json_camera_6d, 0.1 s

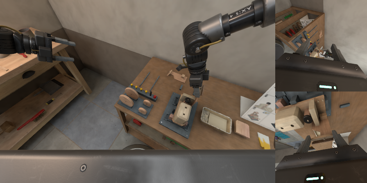R 322 -10 533, 42 69 59, 48 -72 50, 72. L -318 -191 486, 75 -6 66, 44 -70 -56, 71. Base. Head 0 55. Camera 1410, 0 -57 -82
{"right": {"position": [0.322, -0.010, 0.533], "rotation": [-0.771, -0.073, 0.633, 0.482, -0.717, 0.504], "gripper": 0.072}, "left": {"position": [-0.318, -0.191, 0.486], "rotation": [-0.501, -0.711, 0.494, 0.439, -0.700, -0.563], "gripper": 0.071}, "base": [0.000, 0.000, 0.000], "head": [-0.002, 0.959]}

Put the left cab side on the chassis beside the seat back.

{"right": {"position": [0.322, -0.006, 0.538], "rotation": [-0.771, -0.074, 0.633, 0.482, -0.718, 0.503], "gripper": 0.061}, "left": {"position": [-0.318, -0.191, 0.486], "rotation": [-0.501, -0.711, 0.494, 0.439, -0.700, -0.563], "gripper": 0.071}, "base": [0.000, 0.000, 0.000], "head": [-0.002, 0.959]}
